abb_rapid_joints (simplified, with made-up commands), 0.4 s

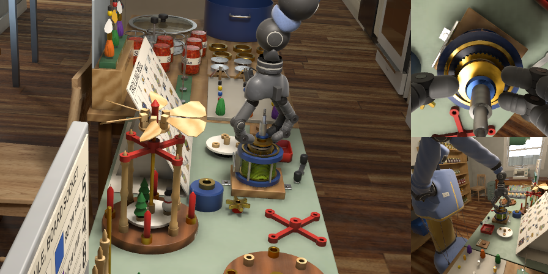R joints 129 9 -118 109 -58 30 -28, 660 86 124, 0 0 -100, -81 -59 0, 42, tips 0 -33 159, 15 31 160, -15 32 160. Torso joints 504. Base. Camera 643 1600 807, 9 -91 -41, -99 -13 7
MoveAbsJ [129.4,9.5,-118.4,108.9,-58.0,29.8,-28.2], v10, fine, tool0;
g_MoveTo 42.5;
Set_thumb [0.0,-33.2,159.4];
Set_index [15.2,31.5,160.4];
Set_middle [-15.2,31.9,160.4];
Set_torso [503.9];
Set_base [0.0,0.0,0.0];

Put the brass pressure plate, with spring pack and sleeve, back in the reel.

MoveAbsJ [129.4,9.4,-118.4,108.8,-58.0,29.8,-28.2], v10, fine, tool0;
g_MoveTo 46.7;
Set_thumb [0.0,-35.8,159.3];
Set_index [15.2,34.1,160.4];
Set_middle [-15.2,34.5,160.5];
